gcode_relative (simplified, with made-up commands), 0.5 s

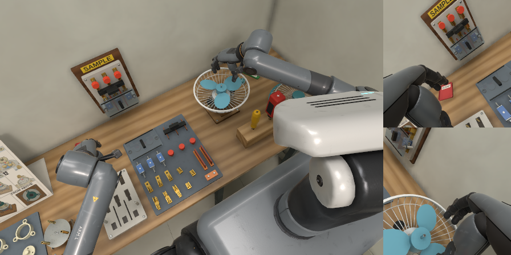R 585 -247 209, 3 1 -100, 95 32 3, 68, tips 17 4 123, 27 89 124, 6 89 124, -13 40 67. L 479 297 246, 1 0 -100, -100 -5 -1, 96, tips 17 13 122, 29 -106 123, 6 -107 125, -13 -40 67. Base. Camera 58 140 928, 47 -18 -87, -50 -86 -9

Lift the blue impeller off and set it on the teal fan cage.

T1 G91 G1 X-7.1 Y18.9 Z-13.8 A0.4 B-0.4 C-0.5 S68.1
